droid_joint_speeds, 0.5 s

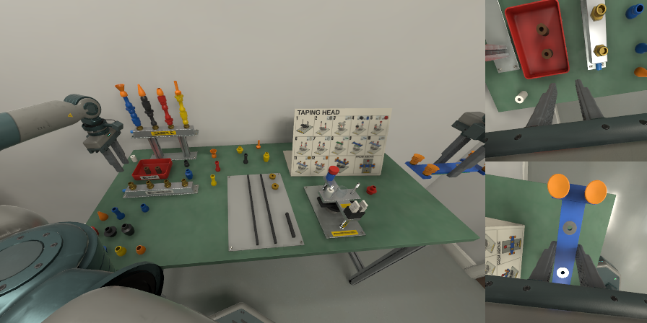R joints 95 35 -83 53 87 -100 -102, 767 -386 198, 0 0 -100, -86 -50 0, 37. L joints 77 100 -81 96 -88 85 -65, 371 724 90, 0 0 -100, -87 -49 0, 38. Torso joints 697. Base. Head 26 42. Camera 130 38 579, 67 32 -67, 44 -90 0

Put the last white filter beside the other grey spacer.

[0.00, 0.00, 0.00, 0.00, 0.00, 0.00, 0.00, 0.80, -0.04, -0.02, 0.04, -0.27, 0.04, 0.08, 1.85, 0.70, -0.003, 0.000, 0.000, 0.000, 0.00, 0.00]
